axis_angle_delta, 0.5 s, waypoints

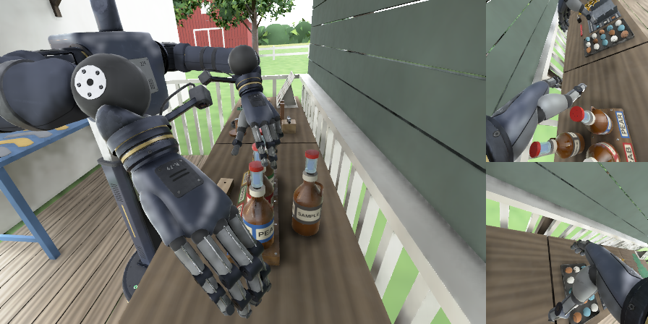R 631 -441 347, 0 0 -100, 95 -30 0, 96, tips 15 -26 115, 21 120 115, 4 120 116, -13 121 113, -28 116 93. L 573 -132 338, 0 0 -100, -66 75 0, 51, tips 72 -67 101, 26 -132 109, 6 -133 119, -14 -72 118, -24 -54 96. Base. Camera 753 -597 583, -37 80 -48, 92 39 -6

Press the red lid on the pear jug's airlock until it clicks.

right position: 0.0 0.0 0.0; thumb: 0.0 0.0 0.0; ring: 0.0 0.0 0.0; little: 0.0 0.1 -0.1
left position: 0.0 0.0 0.0; gripper: 0.3; thumb: -1.7 -1.8 -1.6; index: -0.9 3.8 1.7; middle: -0.2 3.8 0.3; ring: -0.1 -3.3 -0.2; little: -1.4 -5.1 0.1
base: 0.0 0.0 0.0
